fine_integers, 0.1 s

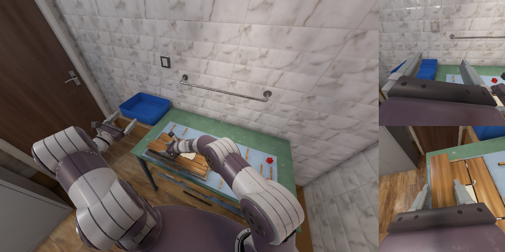R 451 257 101, 20 78 -59, 97 -24 1, 57. L 443 431 333, 98 -16 7, -14 -97 -21, 94. Base. Camera 22 18 757, 70 14 -70, 19 -98 0
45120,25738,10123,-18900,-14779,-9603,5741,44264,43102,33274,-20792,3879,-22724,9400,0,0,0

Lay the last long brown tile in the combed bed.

44994,25689,10207,-18880,-14759,-9627,4729,44256,43100,33276,-20778,3884,-22730,9400,3,26,0
